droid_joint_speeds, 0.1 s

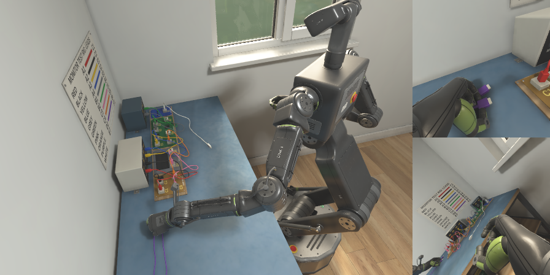R joints -35 13 7 131 94 -50 9, 277 -83 130, 0 100 -9, 100 0 -1, 9, tips 18 30 106, 18 64 108, 7 44 74, -10 40 66, -21 39 60. L joints -43 60 35 70 88 -29 16, 299 712 -3, 34 -23 -91, -58 -81 -1, 8, tips 17 -30 106, 18 -63 108, 6 -44 74, -10 -40 66, -21 -39 59. Torso joints 427. Base. Camera -269 936 898, 56 -52 -65, -73 -68 -9

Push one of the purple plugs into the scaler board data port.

[-0.01, 0.00, 0.00, 0.00, 0.01, 0.00, -0.01, 0.91, 0.000, 0.000, 0.000, 0.000, 0.000, 0.000, 0.000, 0.000, 0.000, 0.000, 0.000, 0.000, 0.000, 0.000, 0.000, -0.01, 0.00, 0.01, 0.01, 0.00, 0.00, 0.00, 0.93, 0.000, 0.000, 0.000, 0.006, 0.005, -0.010, 0.000, 0.000, 0.000, 0.000, 0.000, 0.000, 0.000, 0.000, 0.000, 0.000, 0.000, 0.000, 0.00]
